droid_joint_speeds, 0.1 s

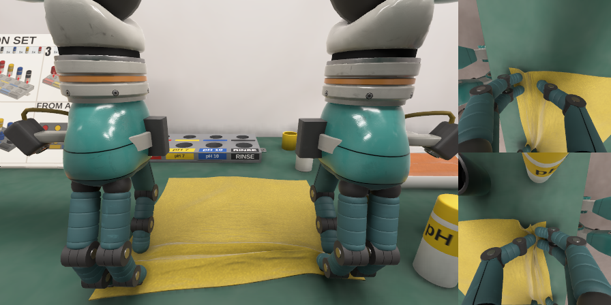R joints 104 57 -90 126 -95 74 93, 366 -104 836, -1 0 -100, -100 2 1, 0, tips 0 -7 139, 12 8 143, -12 10 143. L joints 105 55 -89 125 -94 74 91, 369 94 837, -1 0 -100, 100 -3 -1, 21, tips 0 12 146, 12 -27 146, -12 -24 147. Torso joints 428. Base. Head 0 20. Camera 195 0 1003, 94 0 -34, 0 -100 0

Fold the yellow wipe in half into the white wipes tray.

[0.00, 0.00, 0.00, 0.00, 0.00, 0.00, 0.00, 1.00, 0.000, 0.000, 0.000, 0.000, 0.000, 0.000, 0.000, 0.000, 0.000, 0.00, 0.00, 0.00, 0.00, 0.00, 0.00, 0.00, 0.97, 0.000, -0.023, 0.005, 0.000, 0.000, 0.000, 0.000, 0.000, 0.000, 0.000, 0.000, 0.000, 0.00, 0.00, 0.00]
